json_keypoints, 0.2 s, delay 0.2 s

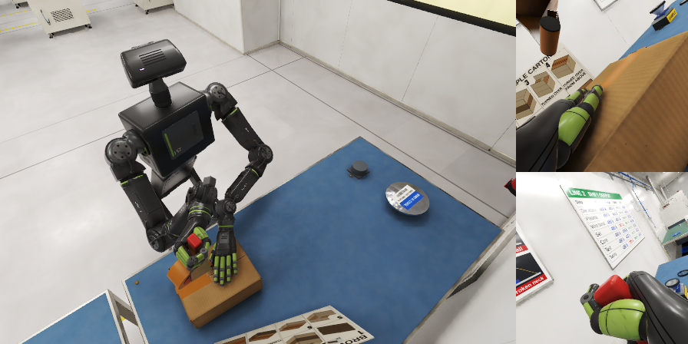R 583 -305 1249, 95 -24 -20, -18 -94 30, 0, tips 49 67 95, 19 34 75, 5 32 75, -8 27 74, -19 27 73. L 448 -191 851, 27 -30 -91, -61 68 -41, 30, tips 55 -104 74, 27 -143 97, 5 -153 102, -18 -145 98, -40 -123 85. Base. Camera 844 -395 1851, -45 49 -75, 76 65 -3
{"right": {"points": [468.5, -276.1, 1272.2, 584.3, -295.8, 1245.7, 580.7, -314.6, 1251.6], "thumb": [49.0, 66.9, 94.8], "index": [19.1, 34.1, 75.4], "middle": [5.3, 32.2, 75.2], "ring": [-8.4, 27.4, 73.9], "little": [-19.2, 27.5, 73.0]}, "left": {"points": [415.5, -154.6, 960.7, 432.7, -174.3, 841.0, 462.9, -208.0, 861.1], "thumb": [55.2, -103.9, 74.0], "index": [26.9, -143.3, 96.9], "middle": [4.6, -153.4, 101.8], "ring": [-17.6, -144.8, 97.7], "little": [-40.2, -122.5, 84.7]}, "base": [0.0, 0.0, 0.000]}

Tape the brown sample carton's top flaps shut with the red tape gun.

{"right": {"points": [543.4, -252.0, 1255.4, 648.2, -235.8, 1198.4, 652.1, -254.8, 1203.5], "thumb": [45.6, 75.4, 88.8], "index": [19.5, 33.9, 73.4], "middle": [5.4, 32.1, 72.1], "ring": [-8.5, 27.5, 71.3], "little": [-17.6, 27.5, 70.4]}, "left": {"points": [420.6, -155.2, 965.9, 436.3, -173.7, 846.3, 464.1, -204.4, 863.0], "thumb": [55.1, -103.8, 74.1], "index": [26.8, -140.6, 100.3], "middle": [5.2, -146.5, 108.9], "ring": [-17.6, -141.8, 99.7], "little": [-40.7, -123.0, 84.4]}}
